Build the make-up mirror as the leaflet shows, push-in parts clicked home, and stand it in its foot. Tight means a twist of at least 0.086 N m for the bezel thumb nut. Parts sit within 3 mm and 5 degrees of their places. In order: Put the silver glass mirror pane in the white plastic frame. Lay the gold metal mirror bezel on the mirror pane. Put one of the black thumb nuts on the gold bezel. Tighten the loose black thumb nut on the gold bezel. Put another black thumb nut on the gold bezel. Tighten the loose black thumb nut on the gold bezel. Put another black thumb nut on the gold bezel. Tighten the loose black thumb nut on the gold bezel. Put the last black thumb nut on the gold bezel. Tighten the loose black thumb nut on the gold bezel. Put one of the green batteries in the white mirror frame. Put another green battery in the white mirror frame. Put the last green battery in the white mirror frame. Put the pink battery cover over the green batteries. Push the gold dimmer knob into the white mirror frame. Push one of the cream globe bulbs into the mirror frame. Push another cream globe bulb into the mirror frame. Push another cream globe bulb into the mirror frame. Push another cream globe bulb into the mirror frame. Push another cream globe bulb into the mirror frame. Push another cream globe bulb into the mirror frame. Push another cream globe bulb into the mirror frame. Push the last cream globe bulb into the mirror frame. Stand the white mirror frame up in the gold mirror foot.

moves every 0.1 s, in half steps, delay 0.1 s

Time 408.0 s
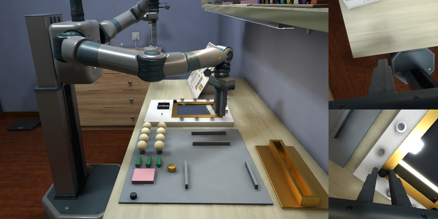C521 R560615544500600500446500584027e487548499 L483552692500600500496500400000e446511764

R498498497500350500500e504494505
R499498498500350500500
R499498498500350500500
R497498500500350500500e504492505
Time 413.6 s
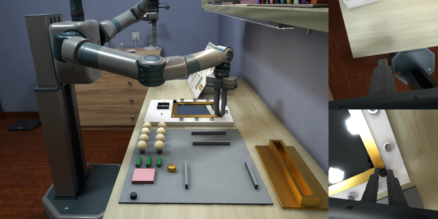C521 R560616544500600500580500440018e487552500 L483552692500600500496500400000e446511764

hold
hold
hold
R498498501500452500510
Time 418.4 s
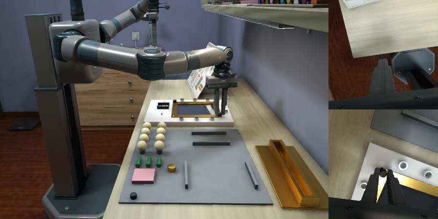C521 R560615544500600500400500495018e487547499 L483552692500600500496500400000e445511764

R497498500500650500500
R497498500500650500500
R497498500500650500500e502504506
R497498500500650500500
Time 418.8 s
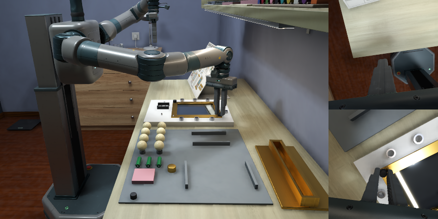C521 R560615544500600500431500572018e487548499 L483552692500600500496500400000e445511764

R497498500500650500500
R497498500500650500500
R497498500502650499500e505508506
R497498500502650499500
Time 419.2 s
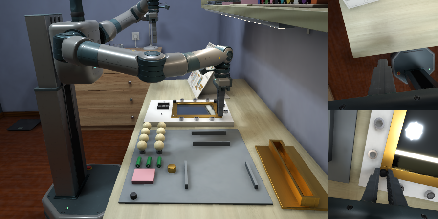C521 R560615544500600499508501600018e487548500 L483552692500600500496500400000e445511764

R499498498502650499500
R499498498502650499500
R499498498502650499500e501508504
R499498498502650499500
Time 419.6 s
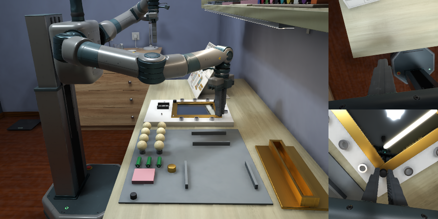C521 R560615544500600500580500560018e487550500 L483552692500600500496500400000e445511764

R499498498500650500500
R499498498500650500500
R497498500500650500500e503510508
R497498500500630500500
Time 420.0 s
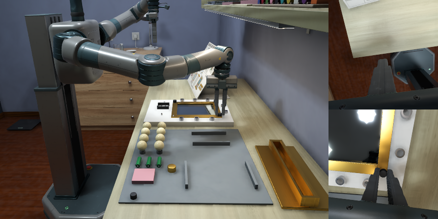C521 R560615544500600500598500479018e487552500 L483552692500600500496500400000e445511764

R497498500500584500500
R497498500500542500500
hold
hold
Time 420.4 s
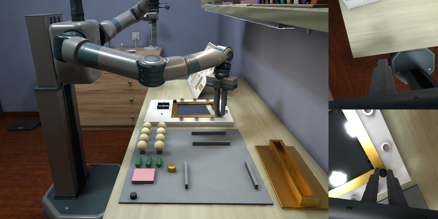C521 R560616544500600500578500437018e487552500 L483552692500600500496500400000e445511764

hold
R497498500500452500510
R497498500500406500509
R499498498500368500500e501488502
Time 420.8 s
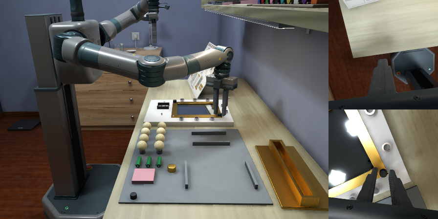C521 R560616544500600500584500446027e487552500 L483552692500600500496500400000e445511764

R499498498500356500500
R499498498500352500500
R499498498502352499500
R497498500502352499500e504490502
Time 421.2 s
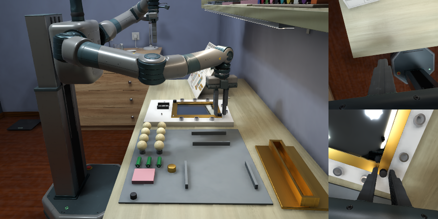C521 R560616544500600500597500523027e487551500 L483552692500600500496500400000e445511764

R496498498500352500500
R497496500500352500500
R497498500500352500500
R499498498500352500500e504494505
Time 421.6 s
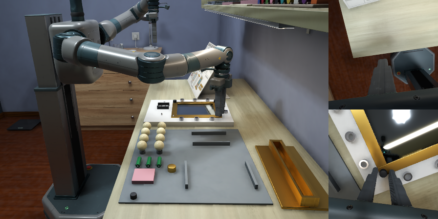C521 R560615544500600500548500588027e487549500 L483552692500600500496500400000e445511764

R499498498500350500500
R499498498500350500500
R499498498500352500500e504490505
R497498500500352500500
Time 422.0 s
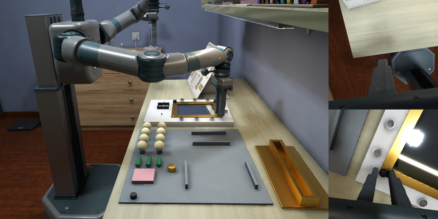C521 R560615544500600500466500594027e487548500 L483552692500600500496500400000e445511764

R497498500500352500500
R497498500500350500500
R497498500500358500500e504492505
R499498498500398500500
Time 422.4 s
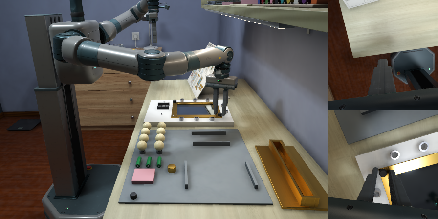C521 R560615544500600500407500538027e487547500 L483552692500600500496500400000e445511764

R499498498500444500484
hold
hold
hold
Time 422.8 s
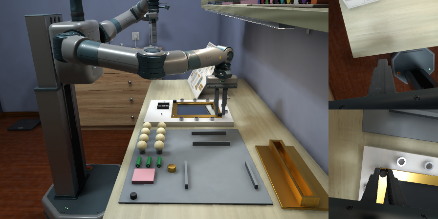C521 R560615544499600500400499504018e487546500 L483552692500600500496500400000e446511764

R497498500502508499500
R497498500502544499504
R497498500500588500500
R497498500500620500500
